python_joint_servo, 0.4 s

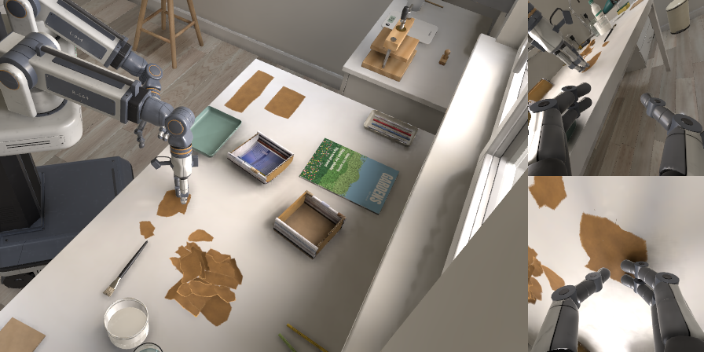R joints 33 83 12 -13 -76 -117, 403 -469 759, -2 -26 -97, 6 96 -26, 14, tips 0 -17 146, 12 14 146, -12 14 146. L joints -25 59 9 83 -66 -66, 349 -216 749, -13 -94 -31, -75 30 -60, 70, tips 0 44 146, 12 -43 147, -12 -43 147. Torso joints 538. Camera 252 -1340 1881, 27 60 -75, 95 -28 12
right.servo_j([0.584, 1.449, 0.012, -0.235, -1.329, -2.045])
right.gripper.move(0.014)
right.move_thumb(0.000, -0.017, 0.146)
right.move_index(0.012, 0.014, 0.146)
right.move_middle(-0.012, 0.014, 0.146)
left.servo_j([-0.439, 1.023, 0.009, 1.442, -1.160, -1.151])
left.gripper.move(0.070)
left.move_thumb(0.000, 0.044, 0.146)
left.move_index(0.012, -0.043, 0.147)
left.move_middle(-0.012, -0.043, 0.147)
torso.move(0.538)

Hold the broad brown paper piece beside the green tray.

right.servo_j([0.532, 1.439, 0.016, -0.260, -1.413, -1.701])
right.gripper.move(0.019)
right.move_thumb(0.000, -0.018, 0.146)
right.move_index(0.012, 0.019, 0.148)
right.move_middle(-0.012, 0.018, 0.147)
left.gripper.move(0.071)
left.move_thumb(0.000, 0.045, 0.146)
